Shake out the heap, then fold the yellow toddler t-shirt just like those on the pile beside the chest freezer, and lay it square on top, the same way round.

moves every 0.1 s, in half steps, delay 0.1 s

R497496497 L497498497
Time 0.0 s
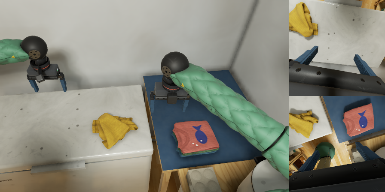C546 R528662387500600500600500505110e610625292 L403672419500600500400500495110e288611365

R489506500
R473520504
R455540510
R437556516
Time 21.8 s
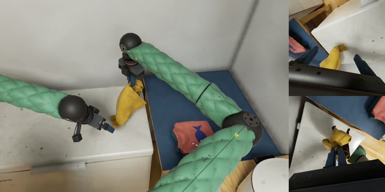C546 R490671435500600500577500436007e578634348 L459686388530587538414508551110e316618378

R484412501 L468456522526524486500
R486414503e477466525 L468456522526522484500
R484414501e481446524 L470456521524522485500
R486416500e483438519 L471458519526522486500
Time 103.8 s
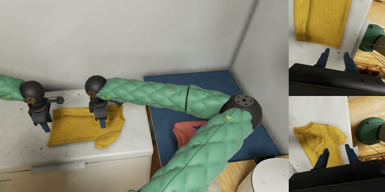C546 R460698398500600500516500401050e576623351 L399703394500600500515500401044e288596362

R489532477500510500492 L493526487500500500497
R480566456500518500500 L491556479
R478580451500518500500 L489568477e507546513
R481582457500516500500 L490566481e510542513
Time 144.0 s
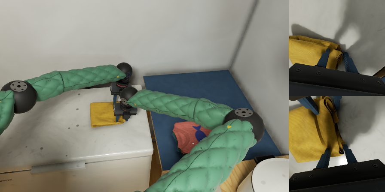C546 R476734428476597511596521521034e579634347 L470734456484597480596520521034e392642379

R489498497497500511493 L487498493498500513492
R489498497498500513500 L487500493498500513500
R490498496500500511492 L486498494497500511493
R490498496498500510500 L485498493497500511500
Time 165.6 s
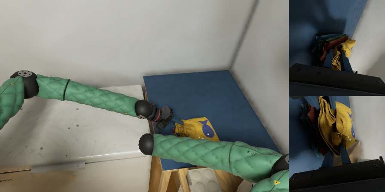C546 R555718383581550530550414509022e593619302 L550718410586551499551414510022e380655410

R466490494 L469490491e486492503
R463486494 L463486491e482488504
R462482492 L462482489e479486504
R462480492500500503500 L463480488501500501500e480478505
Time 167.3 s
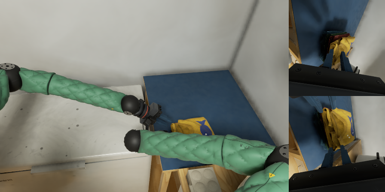C546 R540710380578555530555417510022e590617305 L535710408583555499555417510022e367648411

hold
R496478496500502508513 L494478500498500507513
R492458491498502518533 L491458503495500515533
R496442484497500523500 L494440506495500521500e534408512
R505436479495500527530 L498436510495500527537
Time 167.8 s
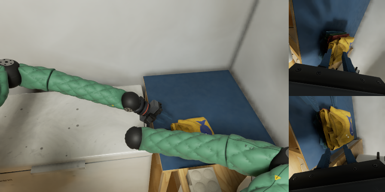C546 R539705379573562529562422511055e594613299 L534705409579561498561422512053e369635413

R515434480495500530500 L507432516497502531500
R520434483497500531528 L514434520495502532529
R524438485495500532500 L519438520495500532500
R527442485494500531509 L522442520495500532509
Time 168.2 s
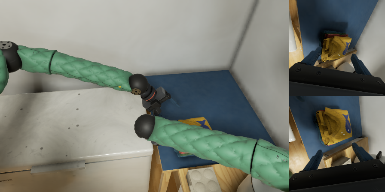C546 R543691375558577526577438513104e603607281 L536691413564577495577437514105e379619413

R527446488495500530500 L522448517495500530500
R526454492495500527500 L521454513495500527500
R520466495497500520500 L515466510498500521500
R511476497498500516500 L510476507498500516500
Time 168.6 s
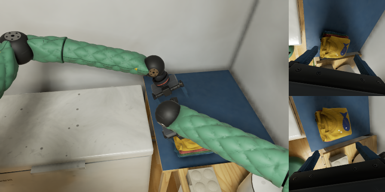C546 R550681373540589523589457516110e609605267 L542681417546589492588456516110e392610412

R503486497 L503486506
L499492501
hold
hold
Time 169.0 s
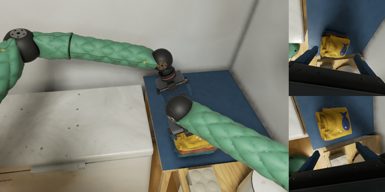C546 R551679373535591522591461516110e610605264 L543679418541591491591461516110e394609411

hold
R499498499
L500498497
R497500500
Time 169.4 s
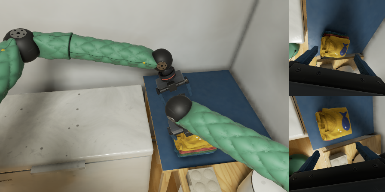C546 R551679373535591522591461516110e610605264 L543679418541591491591461516110e395609411

hold
hold
hold
L497496497
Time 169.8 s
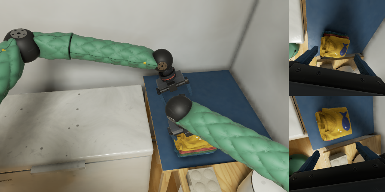C546 R551679373535591522591461516110e610605265 L543679418541591491591461516110e395609411

R497508503499500501500 L499506493500500503500
R498528513497500506500 L500528489500500508500
R498550521500500508500 L505552485498498510500e544526494
R501570527500500508500 L510572479498498510500e553530491
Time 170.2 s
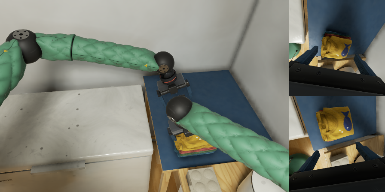C546 R551685376532592521592465516110e610608267 L544685416537593490592465517110e399611411

R504580527498500510497 L512580475500500508497e553544491
R502582526498500510500 L510582473500500508500e550554491
R502570523500500508496 L509572478500500508496e553548488
R501568516500500508500e492546524 L506568480500500508500
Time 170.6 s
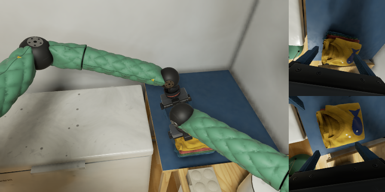C546 R552703382525595520594472517106e609617271 L547703411530595490594472517106e407617409

R503560509498500507500 L506560486498500507500
R501546507 L506546494500500506500
R501542501500500503497 L501542496500500506497
R501526501500500506500 L500526500
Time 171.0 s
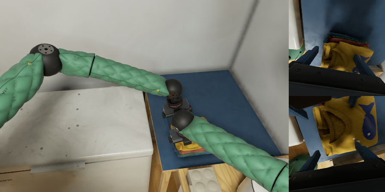C546 R553715384521596519596476517103e608623273 L549716409525596489596477517103e414623407

R501514499 L500514500500500503500
R499504499 L499504499
L497498497500500500500
L496496499
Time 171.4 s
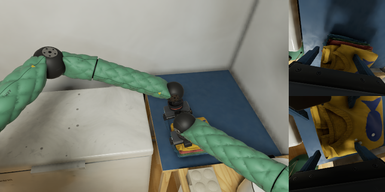C546 R554718384519596519596478517103e608625272 L549718409524596489596478517103e415624407

hold
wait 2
R496494499 L497496500
R496494499
hold
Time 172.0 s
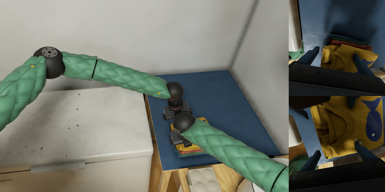C546 R554718384519596519596478517103e608625272 L549718410524596489596478517103e415624407

hold
R499498499500500500494 L497498500500500500494
R503500500 L500500500
R506502500501498501489 L504500499500500500485
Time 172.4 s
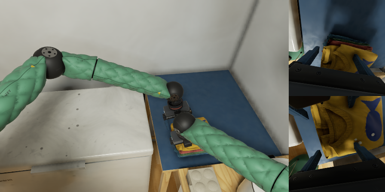C546 R554718384519596519596478517097e608625272 L549718410524596489596478517097e415625407

R504500499501498499500 L504500499500500497500
R501498499500500497490 L501498499500500497490
R497498500500500497500 L500498500501500496500
R499498501501500496493 L500498500500500494493
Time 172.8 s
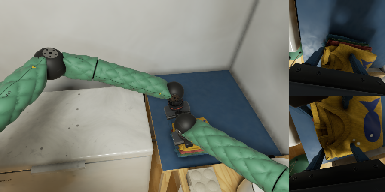C546 R555718384520596519596477517078e609625272 L550718410525596489596477517078e415625407

R499498499502500493500 L499500499500500494500
R499498499 L497500497503500494500
R499498499500500497500 L497500497501500496500
L499500499
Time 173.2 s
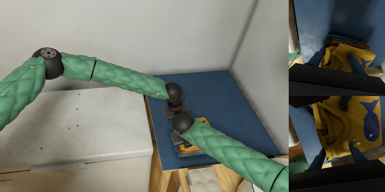C546 R555718384523595520595474517071e608625272 L550718410529595490595473517071e413625407

hold
hold
hold
R500496500503502486500 L497496500502500487500
R500492500505502473500 L497492500503502475500
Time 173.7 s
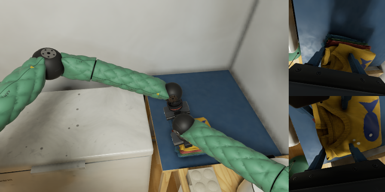C546 R555718384526594521594470517071e608624273 L551718410532594490594470517071e412626408

R497490500503500469500 L496490501505500470500
R499490501505500470500 L499490501505500470500
R503492500505500476500 L503492500505500476500
R506494500503500483500 L507494499503500483500
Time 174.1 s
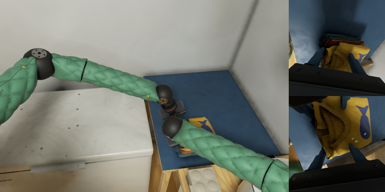C546 R555716384543587524587453515071e606623278 L551716410548587492587453515071e404628410

R507496499500500489500 L509496497503500489500
R507498499502500493500 L509498497502500493500
R503498500501500496500
hold
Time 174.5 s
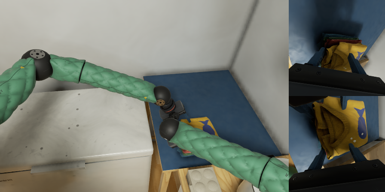C546 R557716384549583525583447514071e605622280 L552716410554584494584447515071e402630410

hold
hold
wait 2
R493496498 L494496497
R487492498497500500500 L487490496500500497500
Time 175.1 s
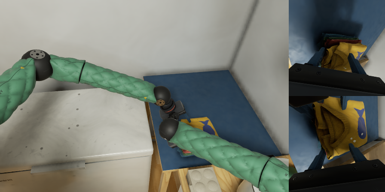C546 R557716384549583525583446515071e605622280 L552716410554584494584447515071e401630410

R477482497499500496500 L477482497501500496500
R469472497502500493491 L470472501501500496514
R460470499503500486500 L462462506502500493500
R459472503505500479479 L454456516500500492521
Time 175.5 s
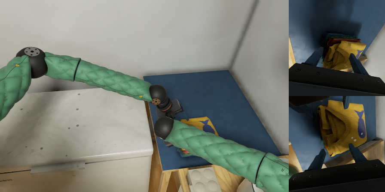C546 R551712384554580525580442514065e602620285 L547711410557582494582444514085e393627412

R457478513503500475500 L451454530502500490500
R456484523503500475490 L454454539502500490510
R460492530503502472500 L458458543502500490500
R465496533503500472494 L464464543500500492500
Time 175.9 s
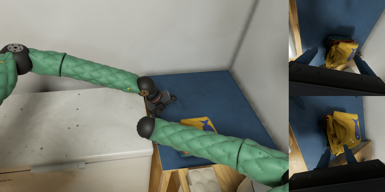C546 R543709388569567527567427512040e593619300 L537702418563577495577438514110e380626413

R475500532505500476500 L472474535500500494500
R484502527505500482500 L483480525501500496500
R491502517502500487500 L491486514
R496502507502500493500 L494492506
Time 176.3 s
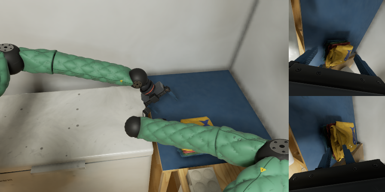C546 R539709394577557529557418510034e586619310 L533698425566575495575435513110e374627413

L499496499e513510499
Le514508500
Re497506506
Le510518499
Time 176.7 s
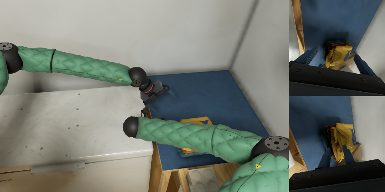C546 R538710395578555529555417510034e584619312 L532698425566575496575435513110e373625413

hold
hold
hold
hold
